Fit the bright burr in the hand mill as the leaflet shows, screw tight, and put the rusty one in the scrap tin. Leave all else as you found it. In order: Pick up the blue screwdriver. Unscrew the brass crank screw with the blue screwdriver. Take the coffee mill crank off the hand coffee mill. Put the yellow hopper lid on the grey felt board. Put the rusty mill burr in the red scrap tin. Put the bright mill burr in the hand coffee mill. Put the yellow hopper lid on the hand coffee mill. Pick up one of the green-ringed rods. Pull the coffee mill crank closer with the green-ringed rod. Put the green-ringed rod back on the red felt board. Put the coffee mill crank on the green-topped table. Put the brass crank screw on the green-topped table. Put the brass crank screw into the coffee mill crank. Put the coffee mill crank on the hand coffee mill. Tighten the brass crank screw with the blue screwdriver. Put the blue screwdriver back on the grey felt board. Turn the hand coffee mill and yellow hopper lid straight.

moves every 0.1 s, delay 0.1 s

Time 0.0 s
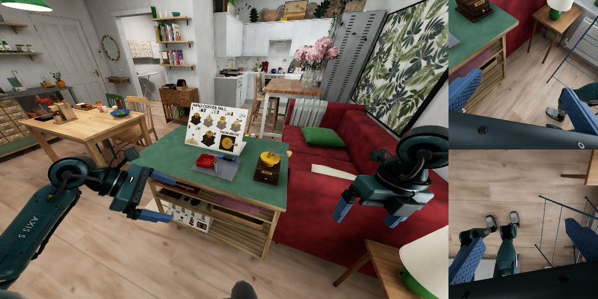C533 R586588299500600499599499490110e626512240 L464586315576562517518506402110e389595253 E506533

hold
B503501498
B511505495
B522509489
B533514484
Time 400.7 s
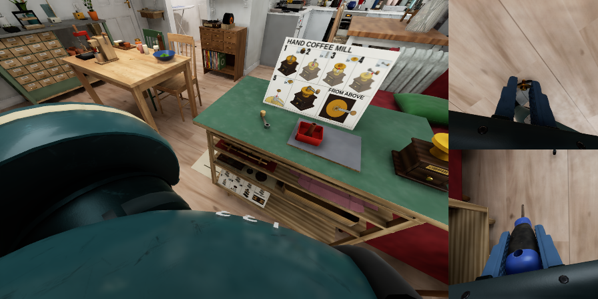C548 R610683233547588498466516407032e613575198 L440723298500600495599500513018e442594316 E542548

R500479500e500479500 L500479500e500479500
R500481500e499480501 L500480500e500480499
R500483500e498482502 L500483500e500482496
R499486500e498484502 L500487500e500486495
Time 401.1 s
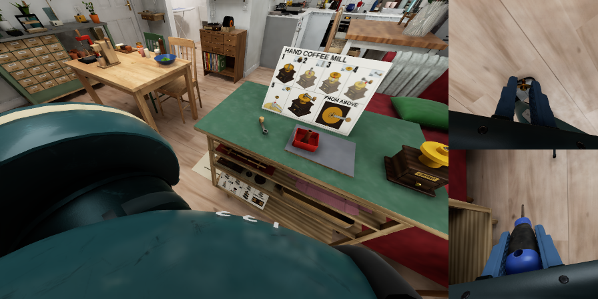C548 R610684233547588498466516407032e613576198 L440723298500600495599500513018e442595315 E542548

R499490500e499489501 L499490500e500490497
R500493500e500493500 L500493500e500493499
hold
hold
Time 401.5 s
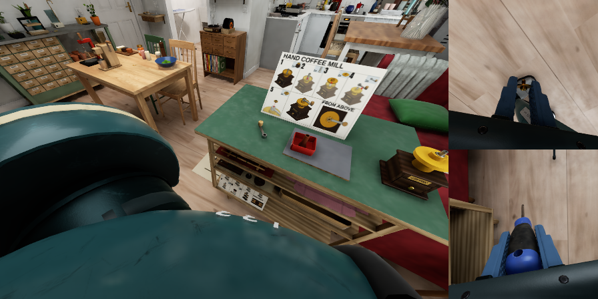C548 R610685233547588498466516407032e612576199 L440725299500600495599500513018e442596314 E542548

hold
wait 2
E486495
E459487
E425476
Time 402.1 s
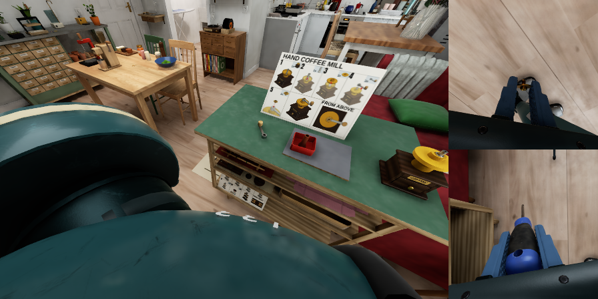C548 R610685236547588499468516406032e613576201 L438725297500600495599500515018e440596313 E541548

E395467
E380463
E382464
E402470
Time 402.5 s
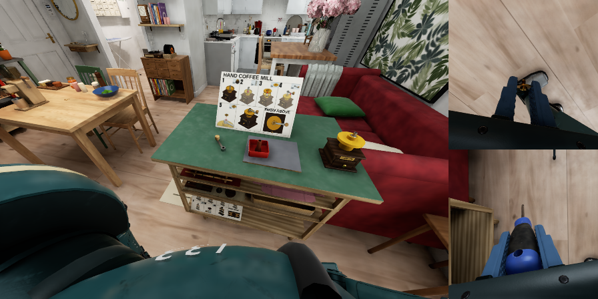C540 R596689279543588519510516402032e613580248 L415728264502600496584500554018e409599279 E516540

E437480
hold
hold
hold
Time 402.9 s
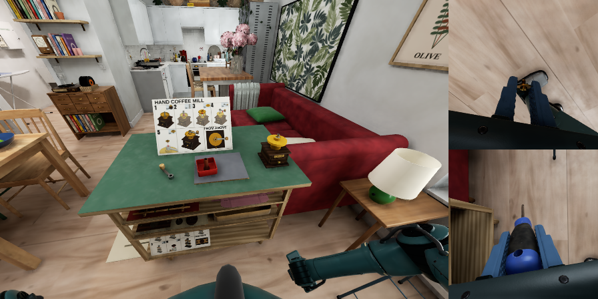C535 R578691302536588530536516408032e602582277 L407730238504600496566500575018e398601251 E500535

hold
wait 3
R500495500e500495500 L500495500e500495500
R500487500e500487500 L500487500e500487500
R500479500e501480500 L500479500e500480501
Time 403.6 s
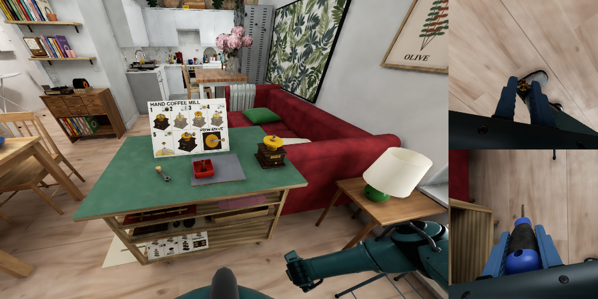C535 R577691302536588530537516408032e602581278 L407730237504600496565500576018e398600251 E500535

R500476500e501477500 L500476500e499476502
R500476500e501477500 L500476500e499476501
R500480500e499479500 L500480499e501480498
R500488500e498487500 L500488499e502487497
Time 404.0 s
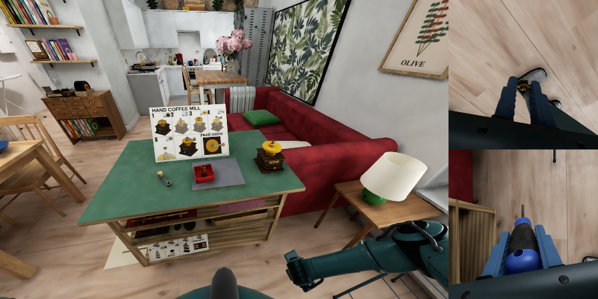C535 R577690302536588530537516408032e602581278 L407729237504600497565500576018e397600251 E500535

hold
hold
hold
hold
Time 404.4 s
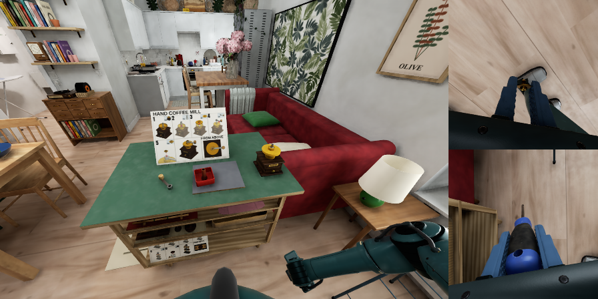C535 R577691302536588530537516408032e602582278 L407730237504600496565500576018e398601250 E500535

hold
R501494499500502501500 L502499503500501498500
R502486498500504502500 L505498506500501496500
R505476496500507504500 L509497511501502493500
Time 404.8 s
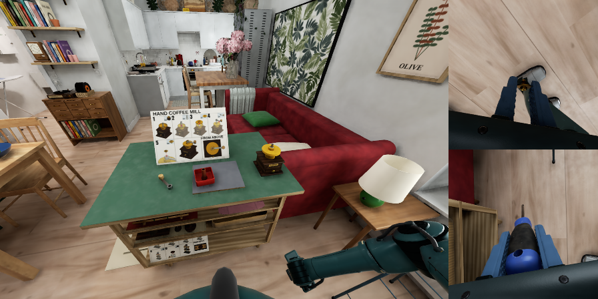C535 R578688302536589529534516407032e604580278 L408730238506600496566499575018e397601250 E500535

R507467495500510505500 L513496515502504489500
R509456494500514506500 L516493520502506486500
R509450493500516508500 L516488523502506485500
R510447492499517508500 L514480526502507485500
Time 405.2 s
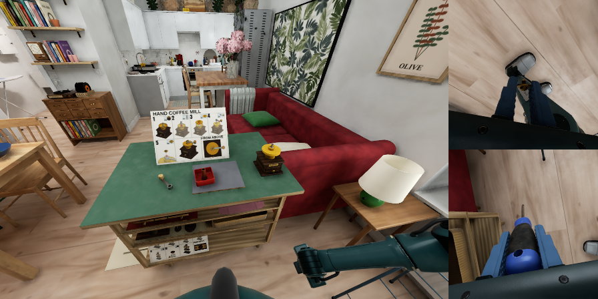C535 R581671299532592522514519403032e616569272 L414727246524597497570485570018e392599243 E500535

R510447493499517508500e529464475 L512472525503507486500
R509447495499517508500e525466473 L509464525503507488500
R507447497500517508500e522470470 L507458525503507490500
R506446500500517508500e518475469 L505454525503507491500
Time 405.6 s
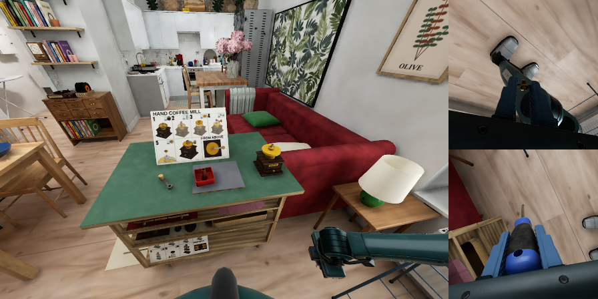C535 R585648297525596515488518402032e627555260 L418713257540592498573470562018e384590244 E500535

R504446504500517509500e514476472 L504452524502507491500
R503446507499517509500 L503451522503507492500
R503446508499517508500 L502450521504507493500
R502445509499517508500 L501449518505506496500
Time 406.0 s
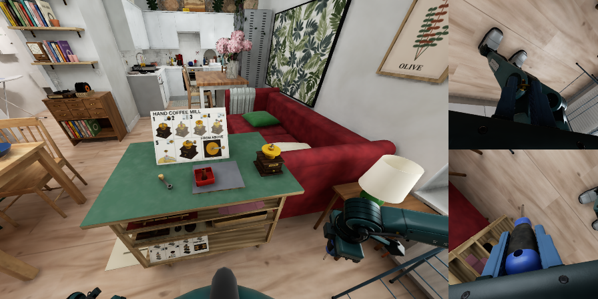C535 R587625299515598509462514409032e632546249 L419692266549587497575459552018e375575246 E500535

R502445509500517508500 L499448516507506499500
R502446510500517509500 L497448513508505501500
R502446511500517509500 L496448511509505502500
R502446513499517508500 L496447511510504503500
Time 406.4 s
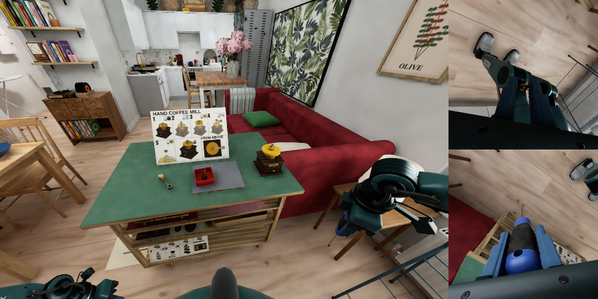C535 R587602303504600506439508421032e634542243 L418670272549587504579454541018e368557241 E500535

R502447515499517508500 L496447511510504503500
R502448518500517508500 L496447511509504503500
R502448520500517508500 L496447512509505503500
R502449521500517508500 L494451516509505505500
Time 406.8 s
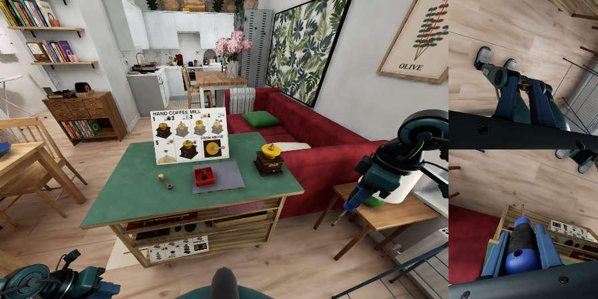C535 R588580310494600506421499439032e633539246 L416647277545589513584454528018e365543228 E500535

R502449521500517509500e495487515 L492455521508505507500
R502449521500517509500e494484516 L489461528506504510500
R502449521499516508500e493483517 L486466534504504512500
R502455519499514507500 L484472541502504514500
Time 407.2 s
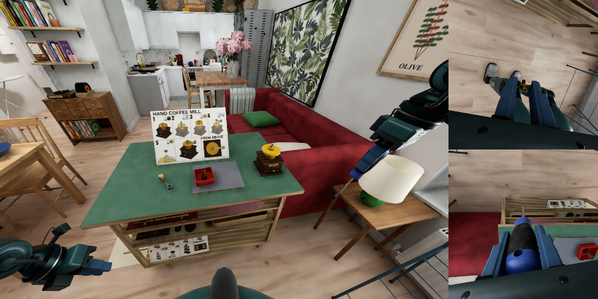C535 R589558319483598508409487460032e630533253 L412630289533592519591464519018e366538223 E500535

R502462517500512506500 L482474545502504516500
R501473512500509504500 L482475546502504517500
R500483507500506502500 L482475544502504517500
R500492503 L484478539501503515500
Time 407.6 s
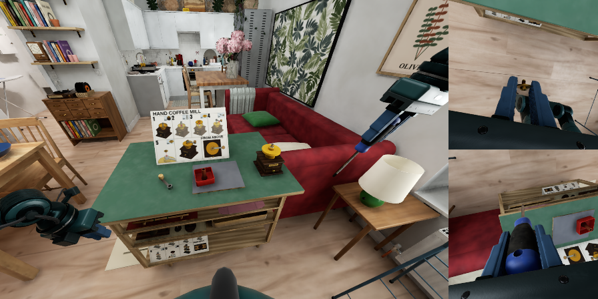C535 R589546324478597510406481473032e628528258 L404619307512597520598486512018e365543233 E500535

L486481533501502512500
L491487524501502509500
L494492515501502506500
L497496506
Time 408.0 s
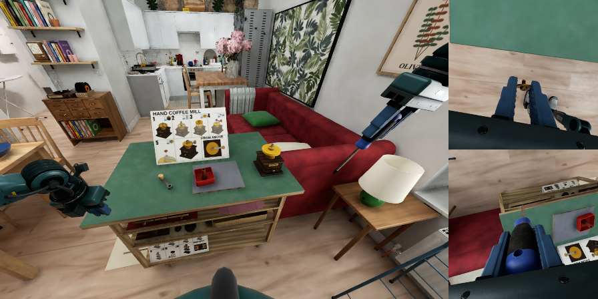C535 R589545324478597510406481473032e628528258 L400613318499598520600500509018e366547241 E500535

R500500500500500501500
L500500500
hold
hold
